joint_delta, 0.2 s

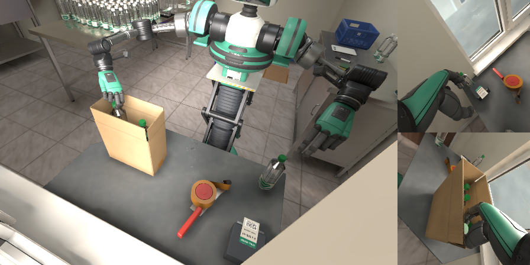R joints 51 71 -44 88 98 -70 -56, 499 -387 271, 9 -16 -98, 47 88 -10, 21, tips 14 28 124, 24 62 125, 6 65 126, -10 43 55, -22 42 51. L joints 45 71 -22 106 78 -70 12, 513 335 405, 11 -12 -99, -96 23 -14, 54, tips 15 -12 124, 24 -82 125, 6 -81 125, -10 -40 66, -22 -39 59. Torso joints 361. Base. Camera 973 163 792, -66 -23 -72, -40 91 8

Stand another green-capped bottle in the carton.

R474496492497490529489485t501528490i498488496m499482491r500500500l500500500 L498502501503501501501501t500500500i500500500m500500500r500500500l500500499 B500500500
